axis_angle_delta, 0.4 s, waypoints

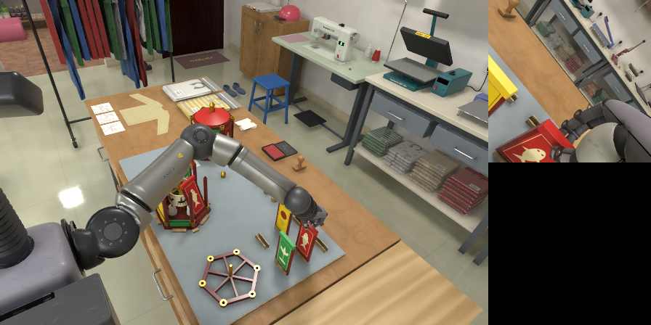R -16 -690 171, 0 0 -100, 0 -100 0, 8, tips 13 28 104, 20 48 106, 5 49 105, -8 34 51. Base. Camera -423 -147 931, 64 -44 -63, -53 -84 5

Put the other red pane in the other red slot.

position: 3.5 2.4 8.0; rotation: 0.00 0.03 1.00 9.2; gripper: 0.0; thumb: 0.1 1.1 -0.3; index: -0.1 -0.6 -0.2; middle: -0.1 -0.4 -0.2; ring: 0.0 0.0 -0.2
base: 0.0 0.0 0.0
